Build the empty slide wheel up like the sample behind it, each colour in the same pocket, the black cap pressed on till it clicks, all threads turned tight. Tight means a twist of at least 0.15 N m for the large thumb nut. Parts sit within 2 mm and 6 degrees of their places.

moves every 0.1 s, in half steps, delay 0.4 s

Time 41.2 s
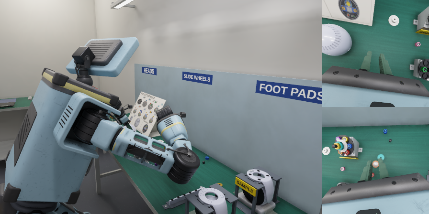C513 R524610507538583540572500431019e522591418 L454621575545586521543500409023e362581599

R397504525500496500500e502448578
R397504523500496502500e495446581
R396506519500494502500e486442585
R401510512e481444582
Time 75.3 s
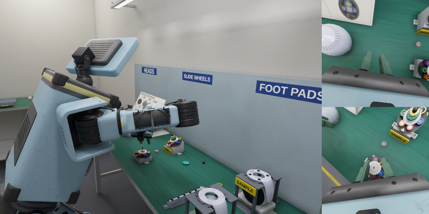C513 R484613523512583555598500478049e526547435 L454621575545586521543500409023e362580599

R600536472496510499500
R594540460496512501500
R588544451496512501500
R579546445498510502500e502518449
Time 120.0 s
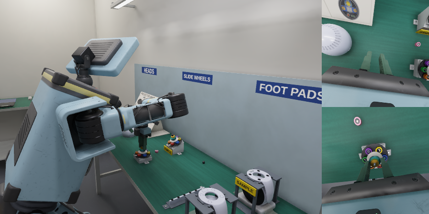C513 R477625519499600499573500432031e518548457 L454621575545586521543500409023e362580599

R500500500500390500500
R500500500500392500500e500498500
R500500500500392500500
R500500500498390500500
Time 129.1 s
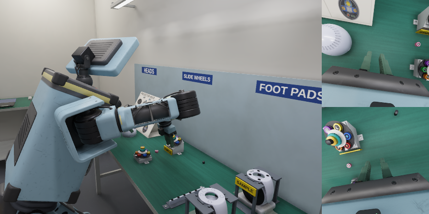C513 R522618512523596516556500417028e526542431 L454621575545586521542500409023e362580599

R599532488515474487500
R584530491515478489500e502528470
R558528496510482492500e501520486
R533520501505488495500
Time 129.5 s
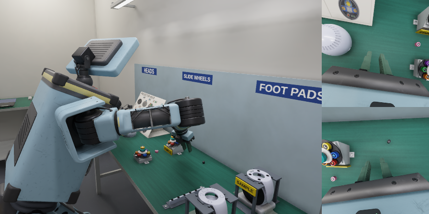C513 R545624509530590530572500430028e528548419 L454621575546586521542500409023e362580599

R512510500
hold
hold
hold
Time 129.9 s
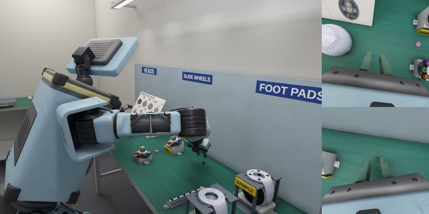C513 R561630507531585543582500442028e529553415 L454621575545586521543500409023e362580599

R502522511502500500500
R504542521
R503544517
R502532509
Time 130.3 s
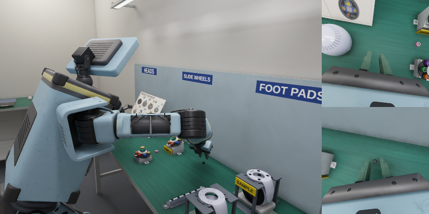C513 R562631507530585544582500443028e529553415 L454621575545586521543500409023e362580599

R502518502
hold
hold
R498500500500500500472
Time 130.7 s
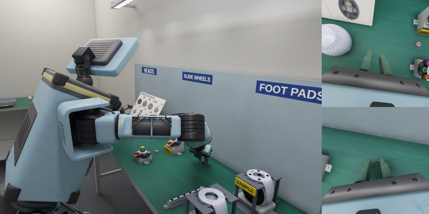C513 R563639511530584545582501443028e529559419 L455621575545587521543500409023e362580599

hold
R500500498
hold
hold
hold
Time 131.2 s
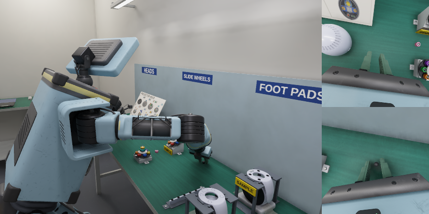C513 R562640511530584545582501443016e529559420 L454621575545586521542500409023e362580599

R494482501500498500500
R483464503500496500500e500474490
R452456504500492502500e499466484
R419456506500488502500e500470482
R405460507500486500500e499474484
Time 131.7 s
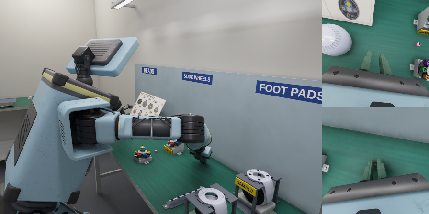C513 R562639511530584545582501443012e529559419 L454621575545586521543500409023e362580599

R400466508500486500500e499478487
R398468509502484500500e498484498
R396472509500484502500e499488504
R394474507500486502500e498486510
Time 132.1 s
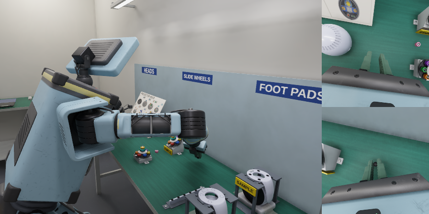C513 R549630512527584547586501449012e529552415 L454621575545587521543500409023e362580599

R396472509500486500500e498484518
R396476509500484500500e499488526
R394480507500484502500e497490532
R396474509502486502500e496488538
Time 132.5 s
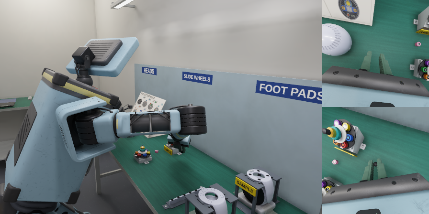C513 R527623513521584550591501459012e528549416 L454621575545587521543500409023e362579599

R394478509500486500500e496490546
R394484507500484500500e493494554
R400484508502484500500e491492555
R421498506500488502500
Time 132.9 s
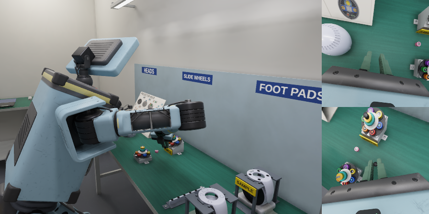C513 R504617515515584552595501470012e528546422 L455621575546586521543500409023e362579599

R446504505500492502500
R473506501
hold
hold
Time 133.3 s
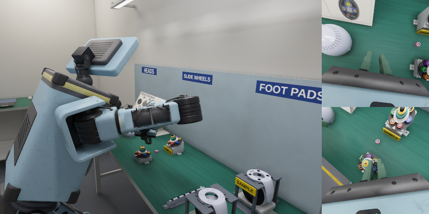C513 R481614516510584554598501481012e526545434 L454621575545587521543500409023e362580599

hold
R502504509
R505506517500500498500
R504506519
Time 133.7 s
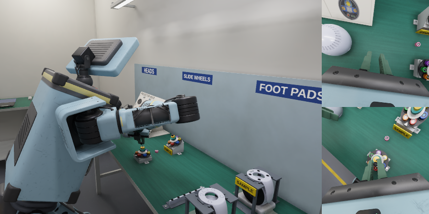C513 R476615516508584554599502483012e526546436 L455621575545586521542500409023e362580599

R505506517
R504508511
R502512502
R500512500
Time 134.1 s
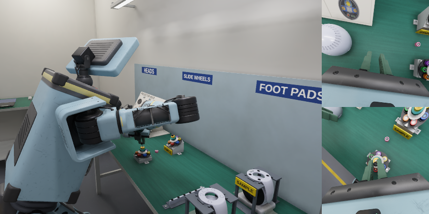C513 R477616518508584554599501483012e525547439 L454621575545586521543500409023e362580599

R500510500e499500504
R500510500498500500500
R500508500
R500506500
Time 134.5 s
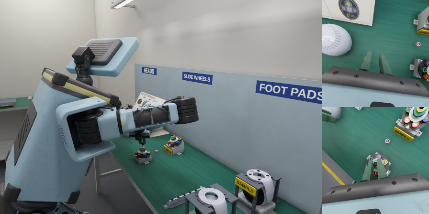C513 R478618520508584554599501483012e525549440 L454621575545586521543500409023e362580599

hold
hold
hold
R500502500
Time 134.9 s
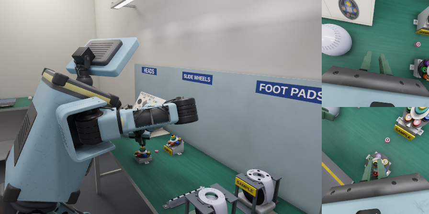C513 R478620520509584553599500483012e525549440 L454621575545586521543500409023e362580599

R500504500500500500510
R500504500500500500507
hold
hold
R500498500498500500500
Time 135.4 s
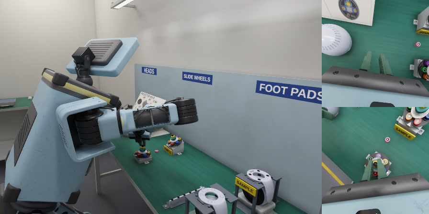C513 R478620520508584553599501483018e525549440 L454621575545586521543500409023e362580599

R500494498489500502500
R500490498479500504500
R500490498473500504500
R501490496471500504500
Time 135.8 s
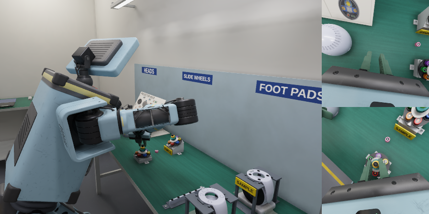C513 R478620520509585553599500483019e525549441 L454621575545586521543500409023e362580599

R501492496471500504500
R499494496473500504500
R501496496473502504500
R499500496474500505500
